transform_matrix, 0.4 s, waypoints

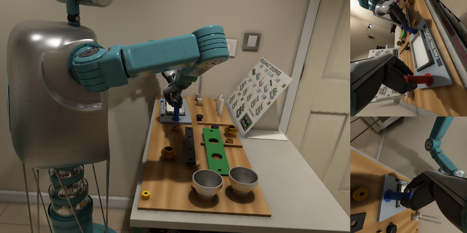R 468 -8 96, 46 16 -87, -34 94 -1, 18, tips 15 29 124, 21 62 125, 4 62 126. L 585 214 97, 45 0 -89, 0 100 0, 18, tips 16 -29 124, 21 -62 126, 4 -62 125. Base. Camera -124 -943 532, 49 77 -41, 86 -51 7
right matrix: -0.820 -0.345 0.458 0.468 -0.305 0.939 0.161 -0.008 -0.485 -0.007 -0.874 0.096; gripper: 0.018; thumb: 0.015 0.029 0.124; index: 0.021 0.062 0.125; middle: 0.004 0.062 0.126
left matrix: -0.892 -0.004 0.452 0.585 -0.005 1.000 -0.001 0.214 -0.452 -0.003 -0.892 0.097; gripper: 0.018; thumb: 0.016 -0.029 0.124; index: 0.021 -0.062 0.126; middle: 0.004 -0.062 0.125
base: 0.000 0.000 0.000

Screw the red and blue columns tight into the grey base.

right matrix: -0.756 -0.497 0.427 0.470 -0.442 0.868 0.228 -0.009 -0.484 -0.016 -0.875 0.095; gripper: 0.024; thumb: 0.015 0.025 0.124; index: 0.021 0.065 0.125; middle: 0.004 0.065 0.126
left matrix: -0.792 -0.467 0.394 0.586 -0.417 0.884 0.211 0.213 -0.446 0.003 -0.895 0.096; gripper: 0.024; thumb: 0.016 -0.026 0.124; index: 0.021 -0.065 0.126; middle: 0.004 -0.065 0.125
